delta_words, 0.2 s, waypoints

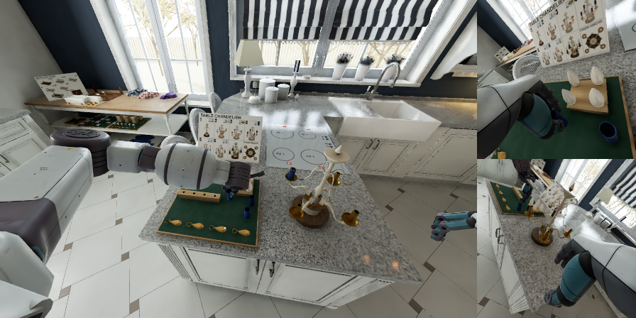R 593 452 172, 0 100 0, -46 0 89, 69, tips 22 13 154, 30 103 155, 6 102 155. L -39 607 488, -1 100 -1, 49 0 -87, 18, tips 22 -39 153, 30 -77 154, 6 -78 154. Base. Head 13 40. Camera 696, 0 64 77, 100 0 0

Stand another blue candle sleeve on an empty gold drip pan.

R right 0 open 1t500500500i500500500m500500500 L right 10 up 9 near 5 close 15t501491497i500506498m501503498 B500500500 E499500
